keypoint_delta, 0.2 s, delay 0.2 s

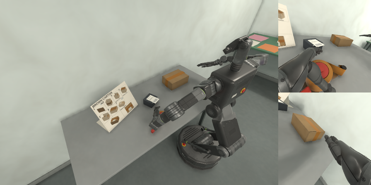R 718 946 1365, -30 95 0, -85 -26 46, 29, tips 55 104 74, 27 143 96, 4 153 102, -18 145 97, -41 125 83. L 147 995 790, 68 59 43, 41 17 -90, 96, tips 15 26 115, 21 -120 115, 4 -121 116, -12 -121 113, -29 -117 92. Base. Camera 1876, -5 67 74, 100 8 0

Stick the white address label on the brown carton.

R500500500497499502504501498t500500500i500500500m500500500r500499501l500500500 L501460499500500501500500501t500501499i500500500m500500500r500500500 B500500500
